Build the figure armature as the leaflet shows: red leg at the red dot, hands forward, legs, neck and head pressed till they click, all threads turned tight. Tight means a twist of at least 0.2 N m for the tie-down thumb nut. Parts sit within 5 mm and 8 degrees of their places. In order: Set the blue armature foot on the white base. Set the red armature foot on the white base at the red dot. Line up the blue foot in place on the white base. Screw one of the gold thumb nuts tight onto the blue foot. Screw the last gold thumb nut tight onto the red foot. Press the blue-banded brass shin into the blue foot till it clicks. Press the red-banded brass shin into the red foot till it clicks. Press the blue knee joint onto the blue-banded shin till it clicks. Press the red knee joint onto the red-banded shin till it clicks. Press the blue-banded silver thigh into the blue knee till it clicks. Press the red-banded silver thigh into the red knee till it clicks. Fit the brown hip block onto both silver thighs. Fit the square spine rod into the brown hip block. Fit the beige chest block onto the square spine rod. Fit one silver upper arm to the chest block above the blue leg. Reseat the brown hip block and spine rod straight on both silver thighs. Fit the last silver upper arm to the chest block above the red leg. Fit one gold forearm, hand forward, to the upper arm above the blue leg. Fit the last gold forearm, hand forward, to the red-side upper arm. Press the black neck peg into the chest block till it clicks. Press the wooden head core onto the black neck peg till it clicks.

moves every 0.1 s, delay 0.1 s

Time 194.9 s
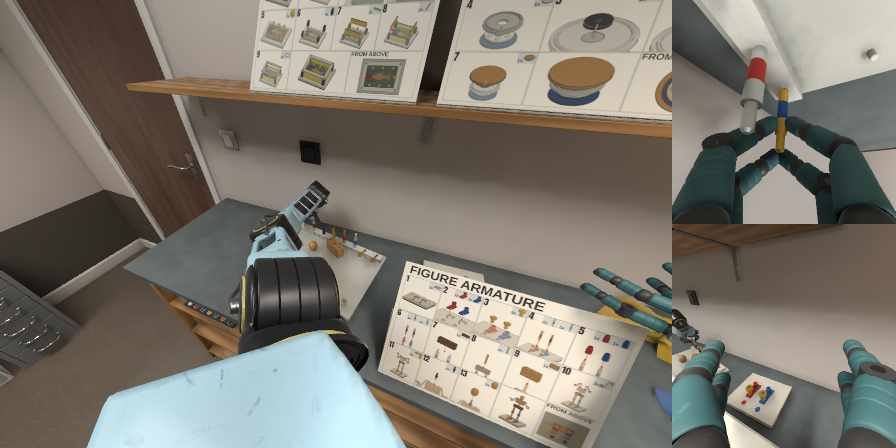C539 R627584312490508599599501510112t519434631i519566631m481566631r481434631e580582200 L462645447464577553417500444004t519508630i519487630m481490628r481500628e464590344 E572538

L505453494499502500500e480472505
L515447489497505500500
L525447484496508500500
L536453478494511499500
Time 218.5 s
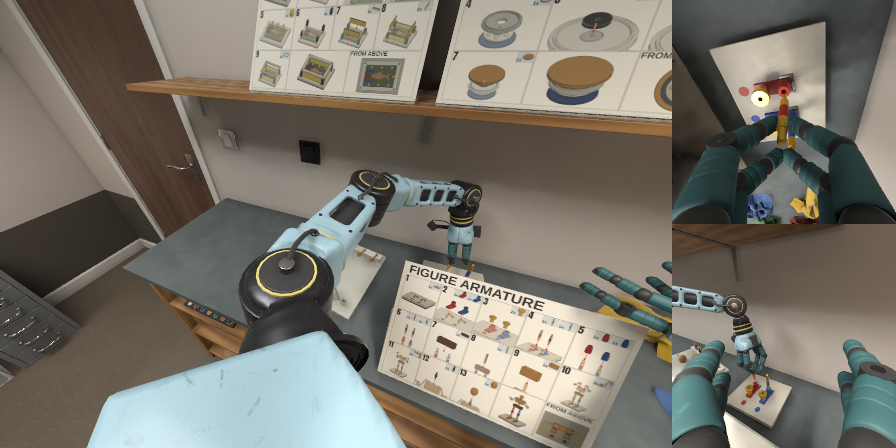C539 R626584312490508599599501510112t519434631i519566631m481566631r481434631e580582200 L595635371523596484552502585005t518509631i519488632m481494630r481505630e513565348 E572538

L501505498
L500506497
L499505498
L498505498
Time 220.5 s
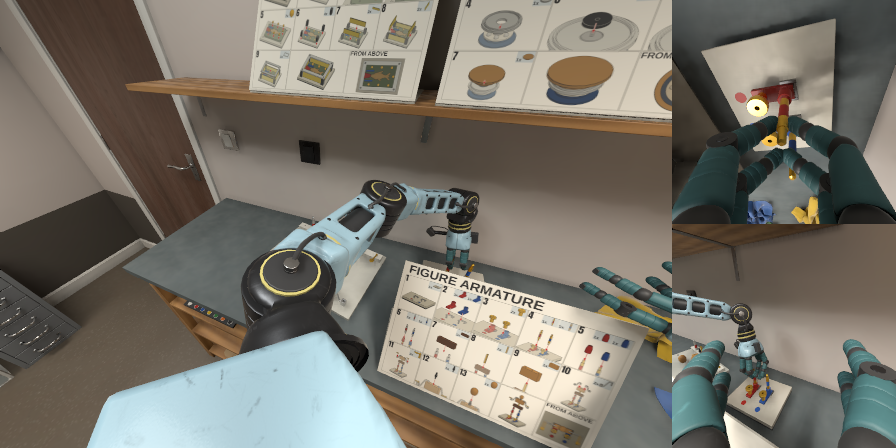C539 R626584312490508599599501510112t519434631i519566631m481566631r481434631e580582200 L595642371521596482552505585005t518509631i519488632m481494630r481505630e518570345 E572538

L499507498t500486494i500524488m500517491r500483490
L499509498t500484493i500527485m500521488r500479488
L499510499t500481490i500532480m500525484r500475483
Lt501479489i500534478m500528482r500472481
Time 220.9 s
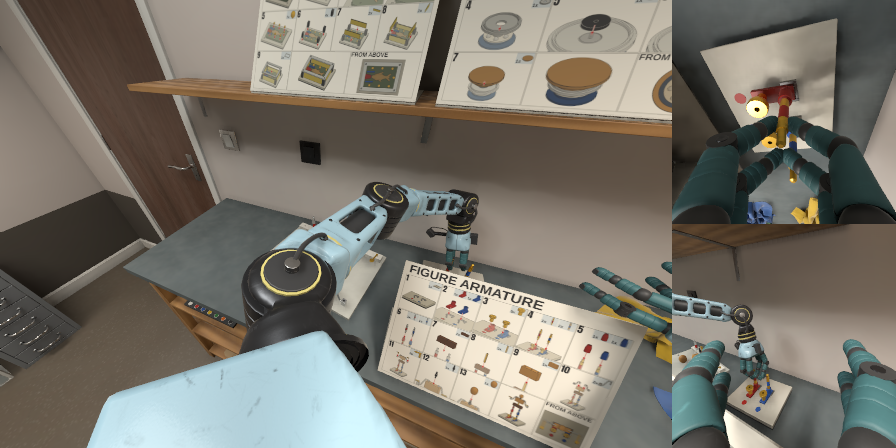C538 R627584313490508599599500510112t519434631i519566631m481566631r481434631e581582201 L596643372521596482552505585004t518509631i519489632m481494630r481505630e520571345 E572538

Lt501476486i500536476m500530478r500470478
hold
hold
L499500500500500500500
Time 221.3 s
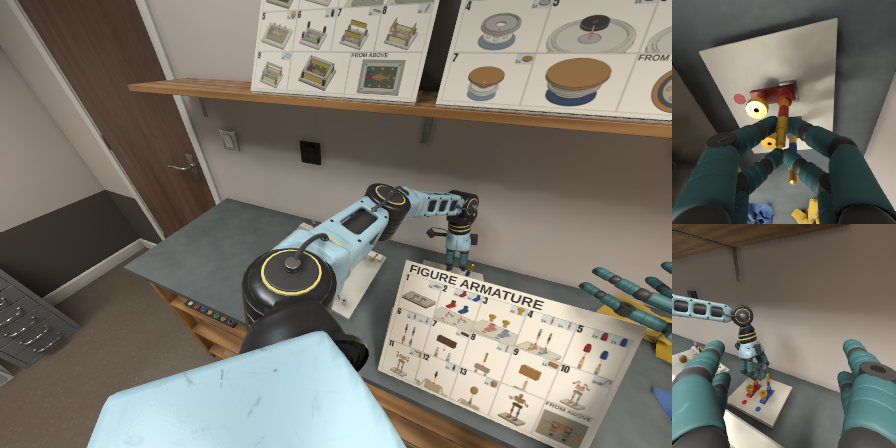C538 R627584313490508599599500510112t519434631i519566631m481566631r481434631e581582202 L596643372520596482552505585003t518508630i519489631m481495630r481504630e521571344 E572538

hold
hold
hold
hold
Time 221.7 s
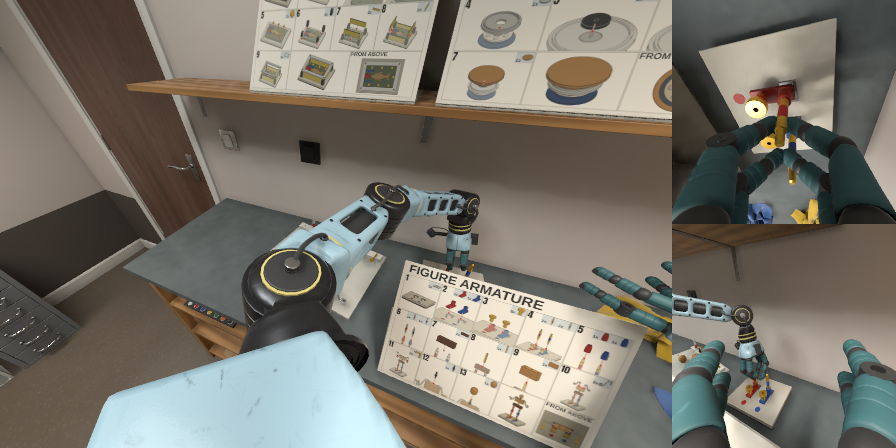C538 R626584313490508599599501510112t519434631i519566631m481566631r481434631e580582201 L596643372520596482552505585003t518508630i519488631m481495630r481504630e520570344 E572538

L499499499500500500500
Lm500529478r500471478
Lm500528478r500472478
Lm500528479
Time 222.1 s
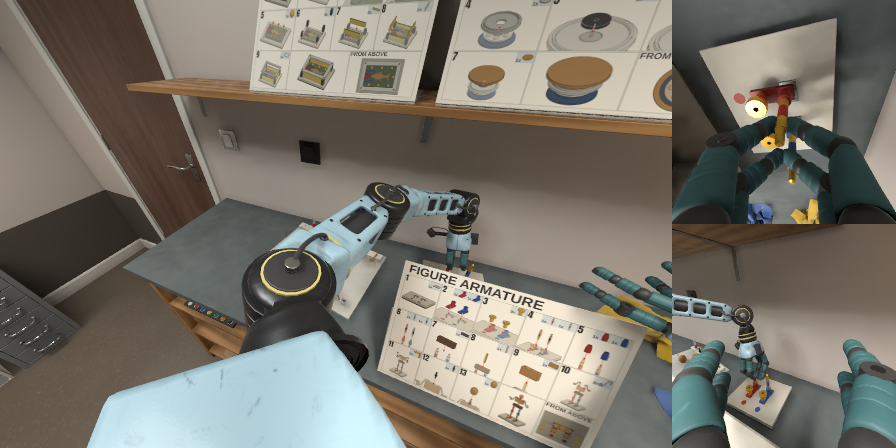C538 R626584313490508599599501510112t519434631i519566631m481566631r481434631e580582201 L596643372520596482552505585003t519508630i519488632m481495629r481504630e520570344 E572538

L499499498m500527479r500473478
Lm500526479
Lm500525479r500474479
Lr500475479
L498500499t500484492i500528485m500516488r500484488
L498504499t500495498i500509497m500501498r500500498
L497508499500500499500t500501500i500499500m500492501r500508501
Lt500504500i500497500m500490502r500510502
